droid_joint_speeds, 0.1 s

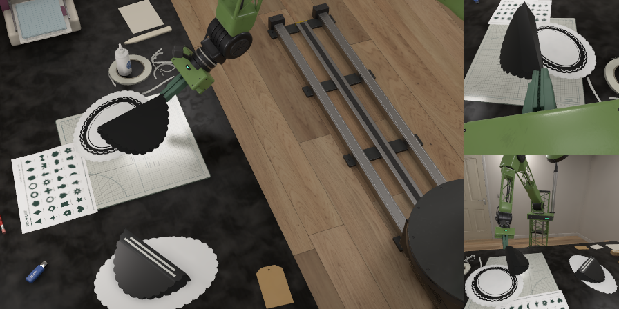R joints 8 53 113 -44 -44 0, 967 -8 842, 73 39 -56, 57 -80 17, 1. Torso joints 653. Camera 682 1234 2088, 6 -65 -76, -100 -5 -3

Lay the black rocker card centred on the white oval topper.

[0.12, 0.11, -0.44, -0.41, 0.20, 0.40, 1.00, 0.000]
